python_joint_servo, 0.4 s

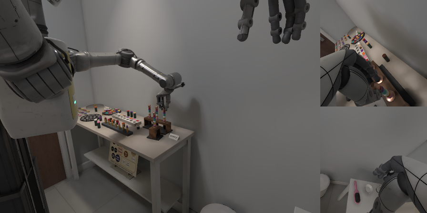R joints 26 125 -6 120 111 -59 34, 501 -455 1337, 0 0 -100, 100 0 0, 104, tips 9 -10 133, 25 112 135, 7 113 135, -11 113 131. L joints 84 50 -97 96 84 -101 169, 649 298 971, 1 0 -100, 27 -96 0, 15, tips 16 -35 134, 26 -66 135, 7 -67 135, -11 -43 71. Torso joints 783. Base. Camera 169 -697 1298, 39 88 -27, 91 -42 -2
right.servo_j([0.455, 2.184, -0.099, 2.097, 1.931, -1.037, 0.592])
right.gripper.move(0.104)
right.move_thumb(0.009, -0.010, 0.133)
right.move_index(0.025, 0.112, 0.135)
right.move_middle(0.007, 0.113, 0.135)
right.move_ring(-0.011, 0.113, 0.131)
left.servo_j([1.473, 0.867, -1.693, 1.680, 1.473, -1.763, 2.951])
left.gripper.move(0.015)
left.move_thumb(0.016, -0.035, 0.134)
left.move_index(0.026, -0.066, 0.135)
left.move_middle(0.007, -0.067, 0.135)
left.move_ring(-0.011, -0.043, 0.071)
torso.move(0.783)
base.move(0.000, 0.000, 0.000)

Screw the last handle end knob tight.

right.servo_j([0.459, 2.185, -0.104, 2.098, 1.931, -1.036, 0.591])
left.servo_j([1.482, 0.898, -1.728, 1.760, 1.375, -1.717, 2.831])
left.gripper.move(0.000)
left.move_thumb(0.018, -0.057, 0.126)
left.move_index(0.024, -0.054, 0.131)
left.move_middle(0.006, -0.055, 0.130)
left.move_ring(-0.011, -0.043, 0.069)
